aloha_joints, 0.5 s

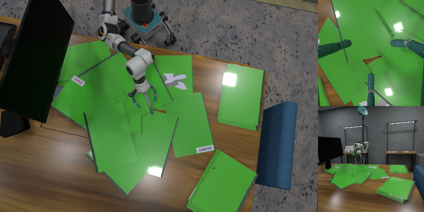R joints 56 44 -18 79 38 -93 -159, 747 -568 134, 45 -15 -88, -84 28 -47, 93, tips 0 -53 200, 46 26 199, -46 27 199. Torso joints 261. Base. Camera 1023 -750 1418, -18 17 -97, 67 74 1
[0.978, 0.763, -0.313, 1.381, 0.657, -1.615, -2.774, 0.53, 0.000, -0.053, 0.200, 0.046, 0.026, 0.199, -0.046, 0.027, 0.199, 0.261, 0.000, 0.000, 0.000]

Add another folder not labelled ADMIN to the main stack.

[1.005, 0.707, -0.381, 1.170, 0.631, -1.440, -2.829, 0.72, 0.000, -0.069, 0.200, 0.061, 0.035, 0.199, -0.060, 0.035, 0.199, 0.261, 0.000, 0.000, 0.000]
